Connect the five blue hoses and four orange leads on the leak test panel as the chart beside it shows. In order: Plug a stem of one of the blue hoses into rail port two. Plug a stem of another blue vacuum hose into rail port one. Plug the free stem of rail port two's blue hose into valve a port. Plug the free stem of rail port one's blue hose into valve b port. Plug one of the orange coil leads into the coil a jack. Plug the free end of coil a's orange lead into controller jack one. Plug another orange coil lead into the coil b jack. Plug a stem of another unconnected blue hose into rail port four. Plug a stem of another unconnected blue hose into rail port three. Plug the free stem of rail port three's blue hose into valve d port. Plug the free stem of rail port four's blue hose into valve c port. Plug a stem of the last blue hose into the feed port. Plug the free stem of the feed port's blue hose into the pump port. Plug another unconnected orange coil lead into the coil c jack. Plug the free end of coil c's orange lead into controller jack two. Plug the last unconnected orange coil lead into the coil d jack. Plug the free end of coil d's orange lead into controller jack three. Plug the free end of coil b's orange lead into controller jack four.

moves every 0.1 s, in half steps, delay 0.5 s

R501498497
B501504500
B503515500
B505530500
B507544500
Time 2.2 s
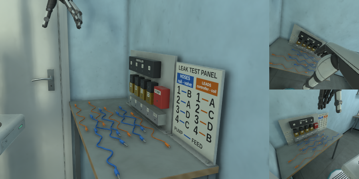C512 R409482546500600501599500513136t521485675i530648677m506649678r482650673l460647646e336458451

R499502507 B509553500
B509557500
B509555501
B509551501
B508544500
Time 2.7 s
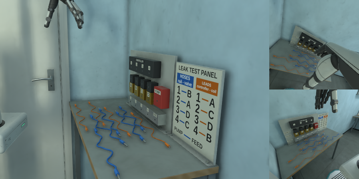C512 R409482554500600501599500513136t521485675i530648677m506649678r482650673l460647646e336458457

B505531500
B502517500
hold
hold
hold
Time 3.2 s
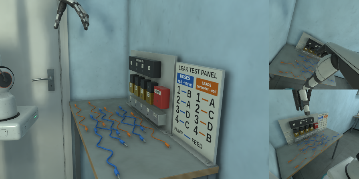C512 R411482588500600500599500513136t521484675i530648677m506649678r482650673l460647646e337458492

hold
hold
hold
hold
hold
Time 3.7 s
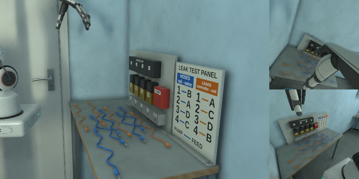C512 R410482591500600501599500513136t521484675i530648677m506649678r482650673l460647646e337458496

Ri499500500m500491500r500498500
Ri496500500m500463493r500472500l501489505
Ri493500499m501429466r501427480l505450508
Ri493500499m503428436r503414438l510415480
Rm503458445r503445427l509426439
Rr502483452l506465439
Rm500497490l500497462
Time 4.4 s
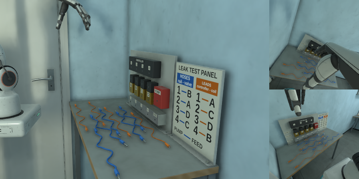C512 R410482592500600500599500513136t521485675i529648677m506642678r482647673l460647646e337458496

Rm500499492r501500497l500501491
Rm500500494r501500497l501500497
Rr500500497l501500497
Rr500500497l500500498
Rl500501498
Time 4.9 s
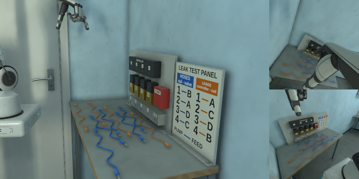C512 R410482592500600500599500513100t521484675i521648676m509562612r485556600l470554593e337458496

Rr500501498
hold
hold
hold
hold
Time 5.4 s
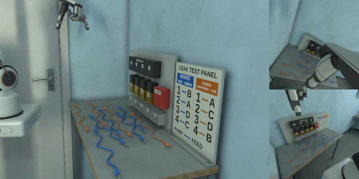C512 R410482592500600500599500513100t521484675i521648676m508562605r486556594l470555585e337458496

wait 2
R502502499i500498501
R513518499503504501500t500506501i500487502
R527538503503508501500t500511502i500482502
R542556506504512500500t500512501
R552570507504514500500t500512500i500490500
R559580506506516499500t500510500i500489500
R562586508508518498500t500511500i500489500
R561586509508518498500t500511500i500489500
R560584508508518498500t500510500i500489493
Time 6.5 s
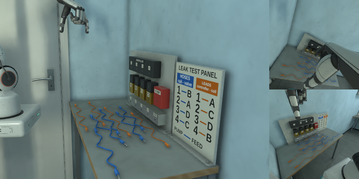C512 R416489593499600502600500508080t522495677i521631678m508562605r486557594l470556585e337458498

R560584508508518498500t500510500i500488487
R561586509508518498500t500509498i502488480
R561586509507518496500t500509492i502490485
R562586508507518496500t500510484i502490492
R561586509507518496500t500508485i500497499
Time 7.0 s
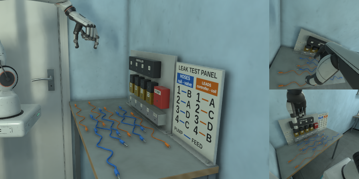C512 R432512596500600508600501492054t522512677i522613677m508562605r486557594l470556585e339457504

R561584509507518496500t500505488i500496500
R560584508506518494500t501508492i500498500
R561588509508518493500t500504500i500497499
R559586510509518495500t501510499i502489496m500500497r500501497l500500497
R558582509507518496500t501501499i500499500m500500501r500501500l501500500
